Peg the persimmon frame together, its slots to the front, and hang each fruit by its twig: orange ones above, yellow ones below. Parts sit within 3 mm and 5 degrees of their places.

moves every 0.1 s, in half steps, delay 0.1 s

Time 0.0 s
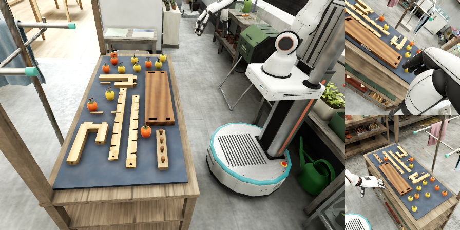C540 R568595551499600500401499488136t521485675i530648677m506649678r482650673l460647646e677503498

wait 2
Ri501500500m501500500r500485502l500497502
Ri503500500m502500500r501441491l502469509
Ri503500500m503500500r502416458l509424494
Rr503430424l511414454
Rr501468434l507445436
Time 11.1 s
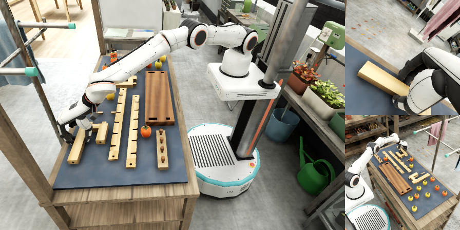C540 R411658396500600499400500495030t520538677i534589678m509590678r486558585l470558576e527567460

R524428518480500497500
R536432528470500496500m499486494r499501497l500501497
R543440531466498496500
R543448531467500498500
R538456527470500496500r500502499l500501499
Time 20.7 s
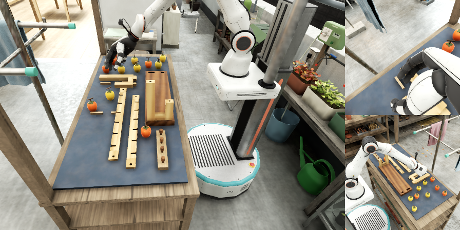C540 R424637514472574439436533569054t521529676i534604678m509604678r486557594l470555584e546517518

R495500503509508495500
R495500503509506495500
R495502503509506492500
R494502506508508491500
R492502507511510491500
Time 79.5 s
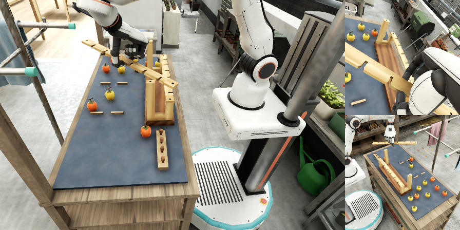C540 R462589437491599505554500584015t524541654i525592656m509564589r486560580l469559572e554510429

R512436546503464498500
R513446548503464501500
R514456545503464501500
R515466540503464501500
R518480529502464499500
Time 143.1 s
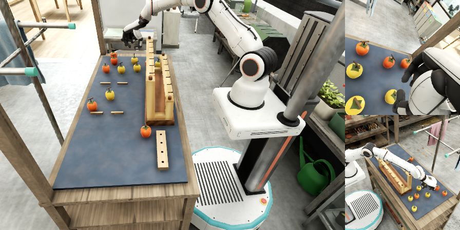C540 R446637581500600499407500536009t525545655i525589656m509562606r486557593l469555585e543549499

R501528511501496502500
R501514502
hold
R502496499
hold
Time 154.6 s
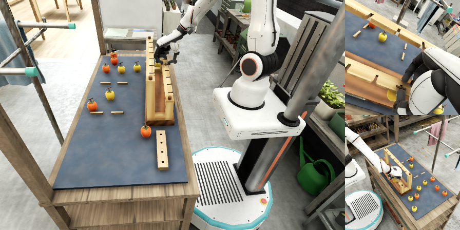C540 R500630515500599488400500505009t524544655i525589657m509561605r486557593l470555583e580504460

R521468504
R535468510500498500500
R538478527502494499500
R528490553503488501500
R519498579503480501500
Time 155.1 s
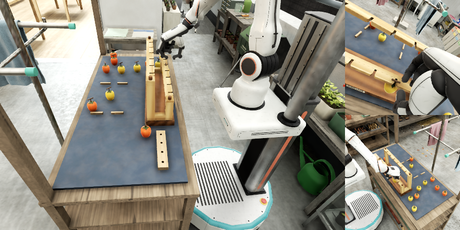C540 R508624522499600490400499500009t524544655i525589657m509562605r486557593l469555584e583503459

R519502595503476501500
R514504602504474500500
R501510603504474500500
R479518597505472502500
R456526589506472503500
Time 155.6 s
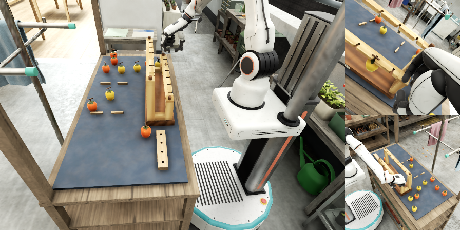C540 R508626550500600494403499475009t524544655i525589657m509562605r486557593l469555584e575515484

R439532576506474503500
R428534568507474501500
R428536559508476502500
R434538549506480503500
R453536536506486503500
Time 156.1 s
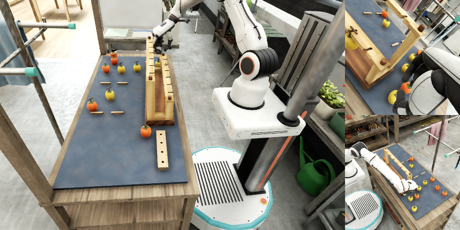C540 R491636569500600498412499453009t524544655i525589657m509562605r486557593l469555584e561538504

R473534518
R490524506504498502500
hold
hold
hold
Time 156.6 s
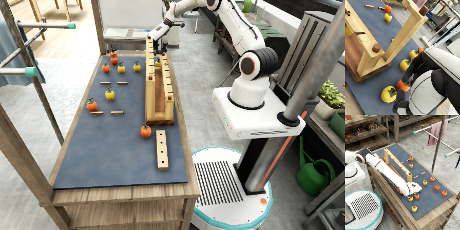C540 R487641572499600500414499450009t524544655i525589657m509562605r486557593l469555584e559544507

R501498497
hold
hold
R501498497
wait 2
R501514497i500498499
R503530498499502498500t501503499i501496498m500500498r500501499l501500499
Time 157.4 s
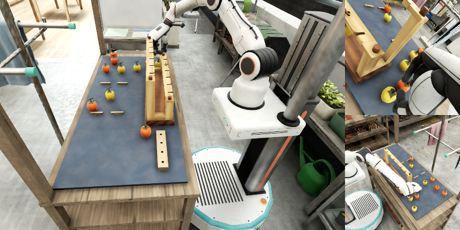C540 R487642571499600500413499450009t524544655i525589657m509562605r486557593l469555584e559544507

R503534498t500501500i500499500m500501500r500501500l501500500
R502526499t500502499i500498499m500500499r500500499l501500499
R501514497t500504499i500496499m500500496r500500496l500501497
Rt500501500i500499500m500500501r500500501l500500501
Ri500499500m500500502r500500501l500500501
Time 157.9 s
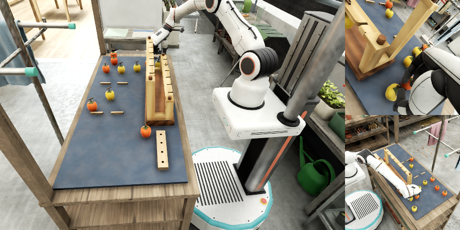C540 R487649571500600500413500451003t525548654i525585656m509562602r486557591l470556582e558546508

Ri500501501r500500503l500500502
R502498499t500501501i500498501l500500501
Rt500504500i500496500
Rt500505500i501495500
Rt500504500i501495500
Rt500503500i501495500
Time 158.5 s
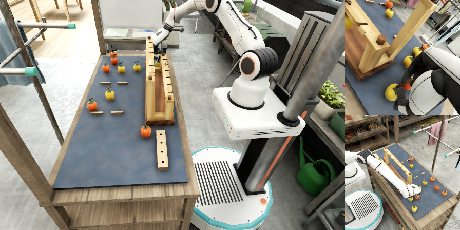C540 R487649571500600500413500451000t525551654i526582657m509561605r486557594l469555585e558546508

Rt500503500i500495500
Rt500503500i500495500
Rt500504500i500495500
Rt500504500
Rt500500499i500499499
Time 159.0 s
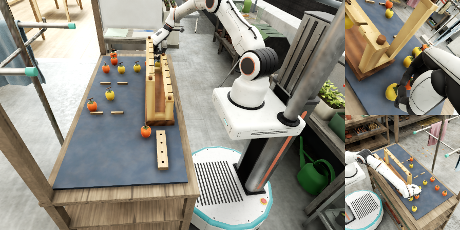C540 R487649571500600500413500451000t524555655i526576658m509561605r486557594l469555585e558546508

Rt500502498i501496497m500500498r500500498l501500498
Rm500500496r500500496l501501496
R501498497t501504499i501496498m500500495r500500496
R501490497t501504498i501495498m500500495r500500496l501501496
R502480499t501505498m500500495r500500496l500501497
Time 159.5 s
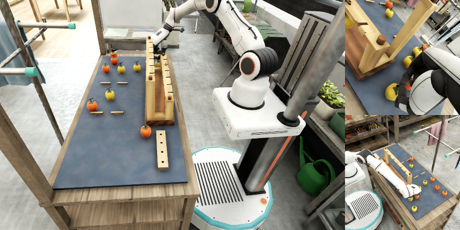C540 R487649571500600500413500451000t525555655i527576657m509562600r486557590l470556581e558546508

R502474499t501506497i501494497m500500496r500500496l500501497
R502472499m500500496r499501496l500501497
R501470497m500500496r499501496l500501497
R502472499
R502484499m500501496r500501496l500501497
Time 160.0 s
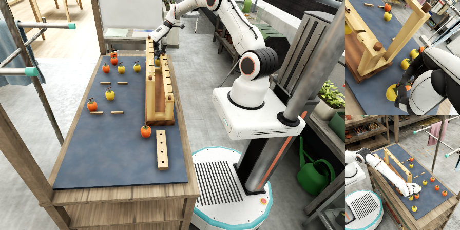C540 R487642571500600500413500451000t525555655i527575657m509562593r486558584l469558576e559543506

hold
hold
R516482496498504501500m500501498r500502498l500501499
R535466489498508501500
R555450480500512500500
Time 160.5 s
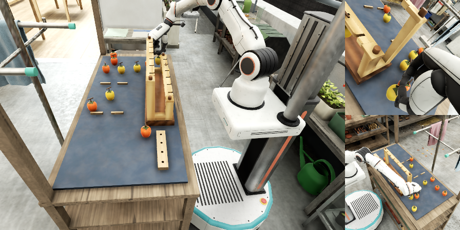C540 R489639571500600499412499452000t525555655i527575657m509563589r486560580l469560573e561539505

R568444466497516499500
R571444451496518498500
R571452435496520498500
R562462419496520498500
R556472408496520498500
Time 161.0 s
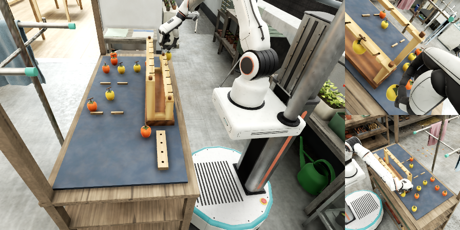C540 R507626559499600498405499468000t525555655i527575657m509564589r486560580l469560573e574517487

R547484400496518498500
R540492397494516497500
R532496394494516497500
R527496393496518498500
R519496391496518498500
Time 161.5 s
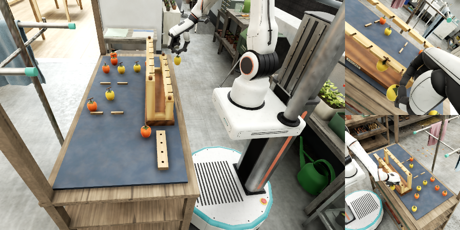C540 R519623531500600495401499485000t525555655i527575657m509564589r486560580l469560573e585503462

R509498389496518498500
R488498398496516498500
R472500406496516498500
R463506427496514498500
R463514452497510499500
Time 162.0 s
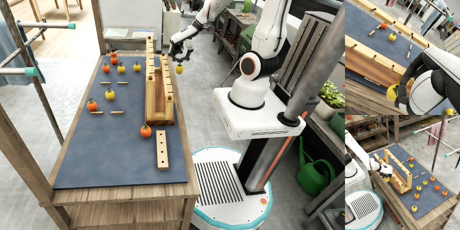C540 R517623504501600493400501502000t525555655i527575657m509564589r486560580l469560573e593500440

R475524475
R488530491499502503500
R496522498
hold
R500498500
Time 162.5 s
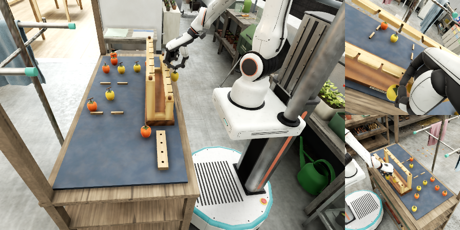C540 R512629499500600492400501506000t525555655i527575657m509564589r486560580l469560573e592500443

hold
hold
hold
hold
R499500503
hold
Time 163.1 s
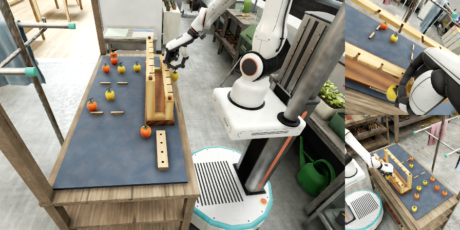C540 R512629499500600492400500506000t525555655i527575657m509564589r486560580l469560573e591500443

hold
hold
R480500497
R460502495497500499500
R453502494
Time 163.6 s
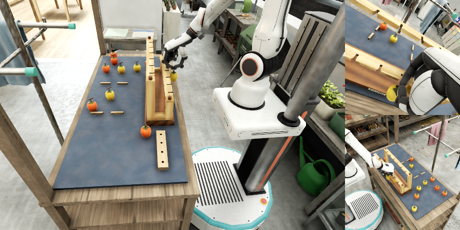C540 R508629498500600491400501506000t525555655i527575657m509564589r486560580l469560573e589500445

R460502498
R471504498501500502500
R482508496
R492506498
R497500499
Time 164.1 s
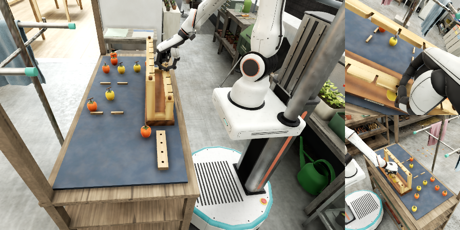C540 R501631498501600491400501506000t525555655i527575657m509564589r486560580l469560573e586501449

hold
hold
Rt501503499i500497499
Rt499500500i500499500
Rt500499500i500501500
Rt500498500i500502500
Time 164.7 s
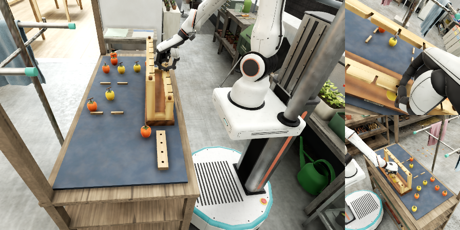C540 R501631498500600491400501506000t524555655i527575657m509564589r486560580l469560573e586501448

Rt500497500i500504500m500500501r500500501l500500501
Rt500492500i499510500m500499508r500497504l500500504
Rt500491500i498511500m500497510r500498509l501497507
Rt500494500m500498511r500499506l502495506
Rm499500508r500499504l501497505
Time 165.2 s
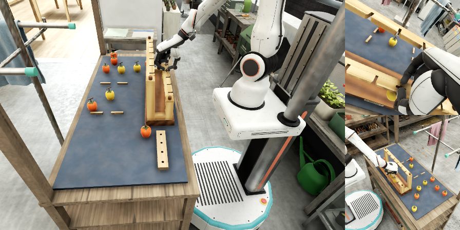C540 R501631498500600491400501506006t524546655i525586657m509561597r486558586l469558578e586501448

Rm499500503r500500503l501498504
Ri500500499m500500503
Rm500501503r500500503l501500503
R504492500m500501503r500500503
R509478500r500500503
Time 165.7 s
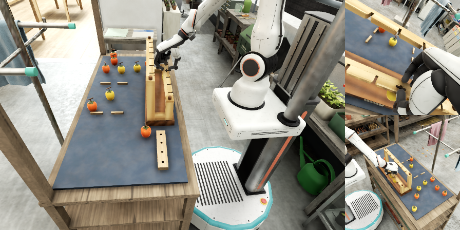C540 R501631498500600491400501506008t524545655i525589657m509561604r486557591l470555584e586501448

R520468503
R533468509
R534478524500498500500
R527488547500496500500
R522498571502496499500
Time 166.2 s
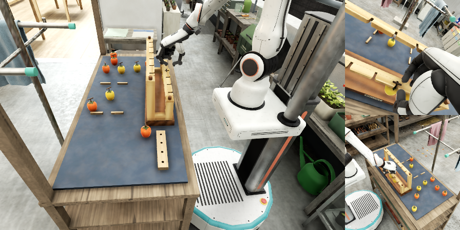C540 R507624502499600492400500505008t524545655i525589657m509562605r486557593l470555584e590500445

R521500589502494499500
R520502597502494499500
R519502599502494499500
R521500598502494499500
R521500598504494500500
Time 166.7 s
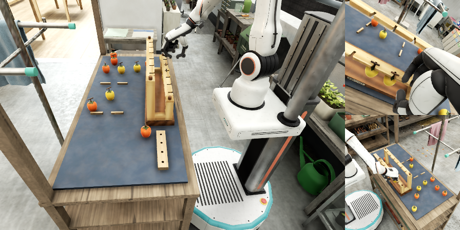C540 R513624527500600493400500499008t524545655i525589657m509562605r486557593l470555584e583504463

R514502598504494500500
R506506600504494500500
R494510600504494500500
R483514595503494501500
R469518591504494500500
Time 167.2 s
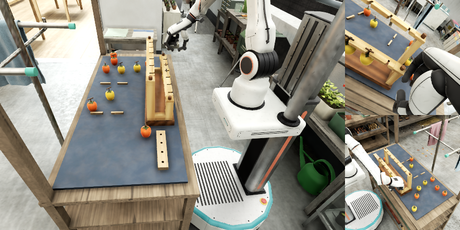C540 R514626555500600495400500493008t524545655i525589656m509562605r486557593l470555584e577514484

R461522589505494502500
R455522587505494502500
R454522586505496502500
R453522584505496502500
R455522583505494502500
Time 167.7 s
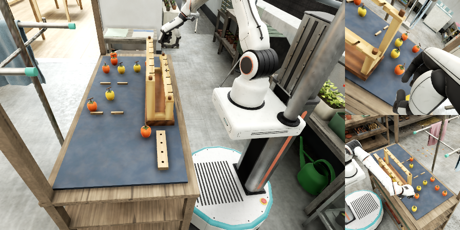C540 R503632580501600497401500487008t524545655i525589657m509562605r486557593l470555584e569534504

R458524577505494502500
R464524566506496503500
R472526548
R484530525504500502500
R493524508
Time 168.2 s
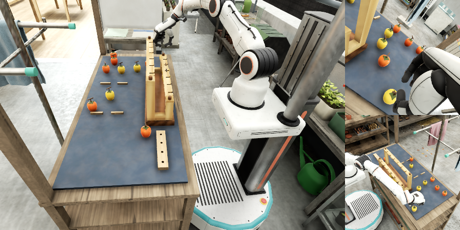C540 R494639598500600499401500483008t524545655i525589657m509562605r486557593l470555584e563557516

R497510502
hold
hold
R501498497
R503504498t500501500
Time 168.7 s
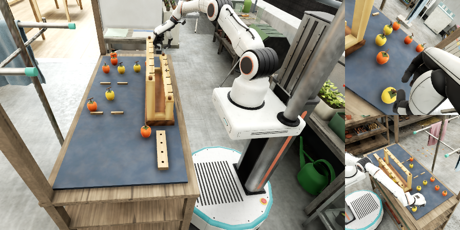C540 R494642599500600499401499483008t524545655i525589657m509562605r486557593l470555584e563558516

R506518499t500503499i500497499m500500498r500500499l500500499
R506528499500498500500t500501500i500499500m500500501r500500501l500500501
R503530498t500502499i500497499m500500499r500500499l500500499
R502522496t500500501i500499500m500500501r500500501l500500501
R501508497t500501500l500500499
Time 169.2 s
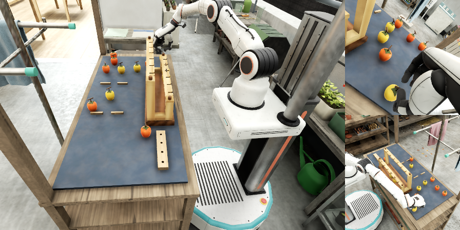C540 R494648599500600499402500482005t524547654i525587656m509561604r486557593l470555584e563560517

Rt501503499i501497499m500500498r499500498l500501498
Rt500499500i500500501m500501501r499500500l501500500
Rt500499500r500500501
hold
Rl500500501
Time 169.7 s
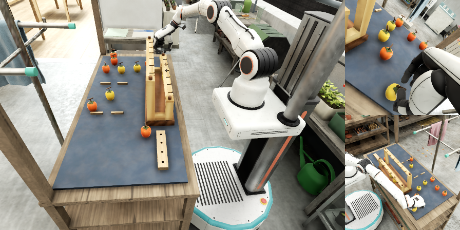C540 R494649599500600499402499482006t524547654i525587657m509562605r486557594l470555584e563560517

R502498496
Ri500499499
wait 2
Rt500505500i500495500
hold
Ri501495500
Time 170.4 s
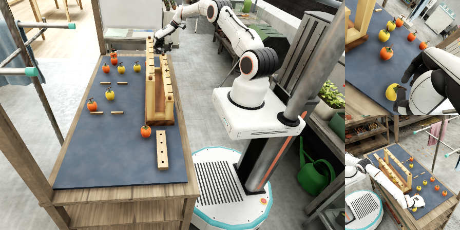C540 R495649599500600499402499482002t524549654i525584657m509562605r486557594l470555585e563560517

Rt500503500i501495500
Ri501495500
Rt500503500i500495500
Rt500503500i500495500
Rt500504500i500496500
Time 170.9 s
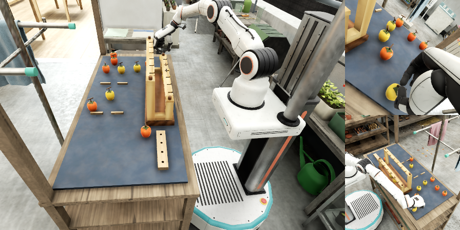C540 R495649599500600499402499482000t524554655i526577657m509562605r486557594l470555585e563560517

Rt500499500i500499500
Rt500501499i500498498m500500499r500500499l500500499
R502498499t501503498i501496497m500500496r500500496l500500496
Ri501497498m500499495l501500496
R501494497i501496498m500500495r500500496l501501496
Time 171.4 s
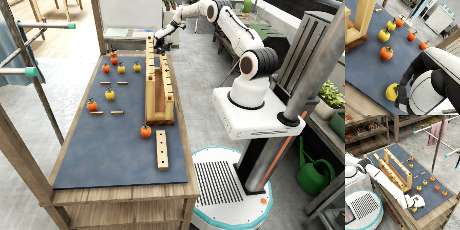C540 R495649599500600500402499482000t524555654i526575656m509562603r486557591l470555582e563560517

R501486497t500505498m500500495r500500496l501501496
R499478498m500500496r500500496
R501472497t501506497i501495497m500500496r500501496l500501497
R501470497m500500496r499501496l500501497
R501470497
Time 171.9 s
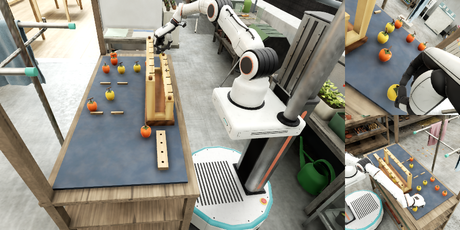C540 R495644599500600500402499482000t525555655i527575657m509562596r486558585l470557577e564558516

R502478499m500500496r499501496l500501497
R502488499
Rm500501497r500501497l500501498
Rm500502498r500502498l500501498
hold
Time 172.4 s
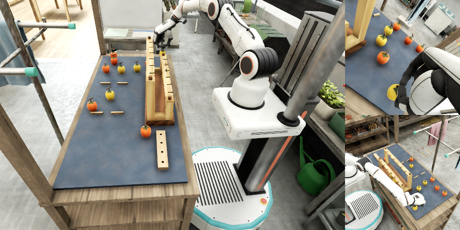C540 R495641599500600499402499482000t525555655i527575656m509563590r486559581l469559573e564557516

R505496493
R514496480500502500500
R528492464500504500500
R540488445498506501500
R546486430497508499500
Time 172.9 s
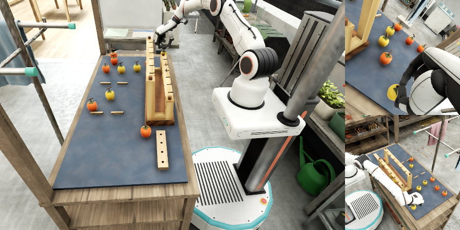C540 R499640593499600499401499484000t525555655i527575656m509564589r486560580l469559572e567544511

R547484421497508499500
R543480414496508498500
R538478412495508498500
R530476407495510498500
R521472408495510498500
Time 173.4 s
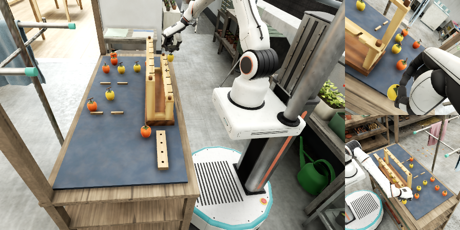C540 R511636571499600497400499493000t525555654i527575656m509564589r486560580l469559572e575521493

R512468404495508498500
R504468406495508498500
R496466408495508498500
R489466412495506498500
R487472425495506498500
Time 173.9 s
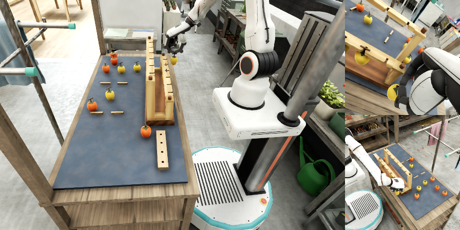C540 R513628546499600495400499502000t525555655i527575656m509564589r486560580l469559572e580508472

R486486439495506498500
R490502458
R494518478
R498522492
R498514497
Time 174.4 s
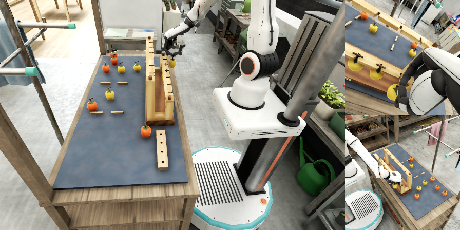C540 R510628534500600492400500505000t525555654i527575656m509564589r486560580l469559572e580506467

hold
hold
R486498496504502500500
R474498494507502501500
R466498492
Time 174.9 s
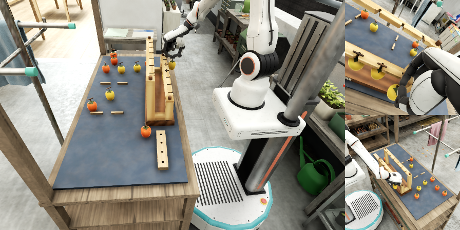C540 R508629533500600494400500506000t525555654i527575656m509564589r486560580l469559572e580506466

R467498494503500501500
R468498495
R471498498t501507497i500495498m500500499r500501499
R480504497
R490508499
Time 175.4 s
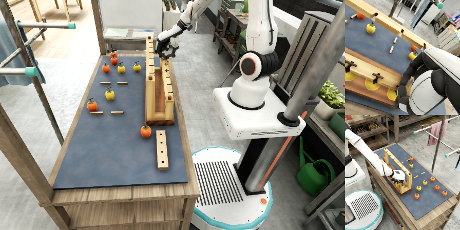C540 R499630533500600495400500506000t524555655i526575657m509564589r486561579l469559572e576507467

R496506498
hold
hold
hold
Rt502505497i501496498
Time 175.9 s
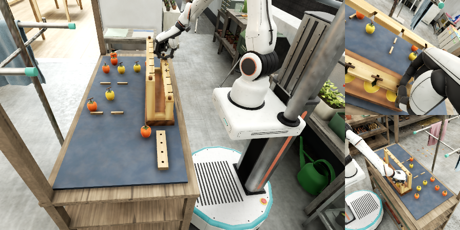C540 R498631532500600495400500506000t524555655i526575657m509564589r486561579l469559572e576507468

Rt500502499i500499499
Rt500499500i500501500
Rt500498500i500502500
Rt500497500i500502500
Rt500494500i499507500m500500503r500499502l500499502
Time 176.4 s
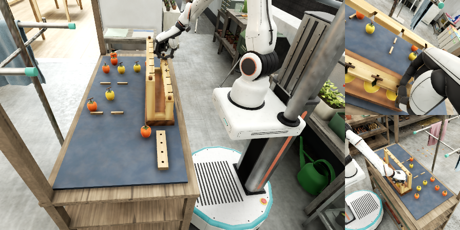C540 R498631532499600495400500506000t524554655i526577657m509564589r486561579l469559572e576507468

Rt500490500i498511499m500499508r500497509l501497507
Rt500493500m500499508r500499507l501498505
Rt500496500m499500509r500499504l501498508
Ri500502500m499500508r500500503
Rm500498506l501499506
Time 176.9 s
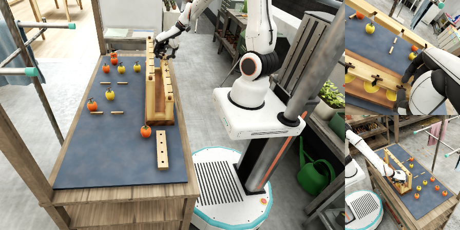C540 R498631532499600495400500506009t524545655i525588656m509563599r486559587l469556580e576507468

Rm500499505r500500503l501500503
R502496499r500500503
R509484500r500500503
R516468500l500500501
R525458500502500499500r500499502
